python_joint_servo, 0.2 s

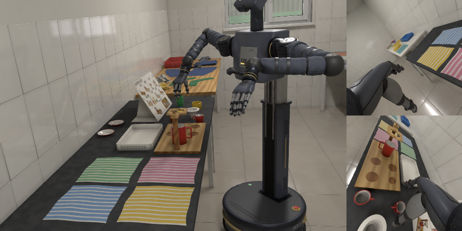R joints 66 115 -94 137 71 -29 10, 313 -385 184, 0 0 -100, 94 33 0, 96, tips 15 -12 123, 24 104 125, 6 106 126, -10 40 66, -22 39 60. L joints 73 72 -75 121 35 -78 78, 551 358 283, 24 10 -97, -88 -39 -26, 96, tips 15 12 123, 21 -104 125, 4 -106 126, -13 -106 122, -28 -104 102. Torso joints 764. Base. Camera 1462 1301 706, -51 -80 -31, -83 56 -8
right.servo_j([1.159, 2.011, -1.644, 2.396, 1.244, -0.503, 0.166])
right.gripper.move(0.096)
right.move_thumb(0.015, -0.012, 0.123)
right.move_index(0.024, 0.104, 0.125)
right.move_middle(0.006, 0.106, 0.126)
right.move_ring(-0.010, 0.040, 0.066)
right.move_little(-0.022, 0.039, 0.060)
left.servo_j([1.280, 1.249, -1.302, 2.120, 0.613, -1.362, 1.356])
left.gripper.move(0.096)
left.move_thumb(0.015, 0.012, 0.123)
left.move_index(0.021, -0.104, 0.125)
left.move_middle(0.004, -0.106, 0.126)
left.move_ring(-0.013, -0.106, 0.122)
left.move_little(-0.028, -0.104, 0.102)
torso.move(0.764)
base.move(0.000, 0.000, 0.000)

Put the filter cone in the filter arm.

right.servo_j([1.098, 2.108, -1.707, 2.378, 1.496, -0.388, -0.238])
right.move_thumb(0.015, -0.011, 0.123)
right.move_index(0.024, 0.106, 0.125)
left.servo_j([1.277, 1.250, -1.304, 2.121, 0.609, -1.361, 1.360])
left.move_index(0.021, -0.106, 0.125)
left.move_middle(0.004, -0.106, 0.125)
left.move_little(-0.028, -0.105, 0.102)
torso.move(0.765)
base.move(0.000, 0.000, 0.001)
